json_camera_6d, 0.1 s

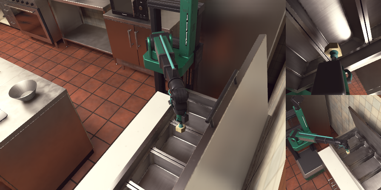R 199 165 1145, 12 84 53, -77 41 -49, 0. Camera 1121, -10 -71 -70
{"arm": {"position": [0.199, 0.165, 1.145], "rotation": [0.629, 0.349, -0.695, -0.769, 0.415, -0.487], "gripper": 0.000}}

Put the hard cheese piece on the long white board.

{"arm": {"position": [0.162, 0.131, 1.128], "rotation": [0.582, 0.301, -0.755, -0.807, 0.328, -0.491], "gripper": 0.000}}
